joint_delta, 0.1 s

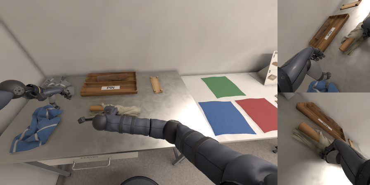R joints 47 -6 -79 80 0 -89 83, 511 136 880, 14 -1 -99, 99 -8 14, 0, tips 13 48 124, 22 50 126, 2 47 125, -12 47 122, -28 49 109. L joints 58 73 -63 96 83 -50 -4, 557 381 1002, 0 0 -100, -91 42 0, 59, tips 15 -10 124, 21 -84 125, 4 -85 125, -12 -85 122, -28 -87 109. Torso joints 769. Base. Head -6 46. Camera 131 -8 1481, 69 -7 -72, -10 -100 0

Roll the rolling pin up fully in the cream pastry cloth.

R526506474521531481524500t505528485i496481491m502491495r500499500l500500500 L500500500500500500500500t500500500m500500500r500499500l500500500 B500500500 E500501
